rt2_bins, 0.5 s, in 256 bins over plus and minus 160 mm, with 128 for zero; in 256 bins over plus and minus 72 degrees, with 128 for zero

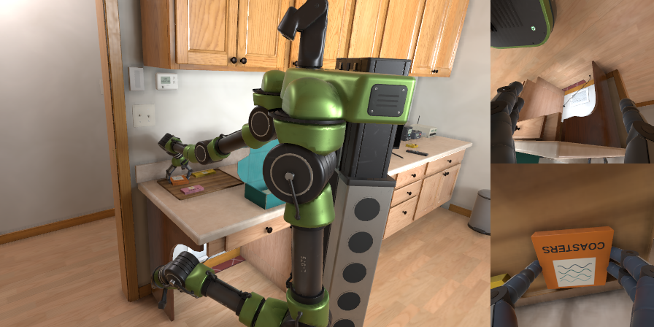R 486 -793 782, 9 -17 -98, 89 45 1, 85, tips 0 -48 145, 12 54 146, -12 53 146. L 380 -58 686, -10 -57 -82, 98 -18 0, 126, tips 0 75 145, 12 -74 147, -12 -74 147. Base. Camera 223 775 1413, -6 -95 -32, -100 4 5

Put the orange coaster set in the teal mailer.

0 125 130 150 127 129 128 114 128 129 128 128 127 128 128 127 128 128 128 128 128 128 128 0 128 128 128 128 128 128 128 128 128 128 128 128
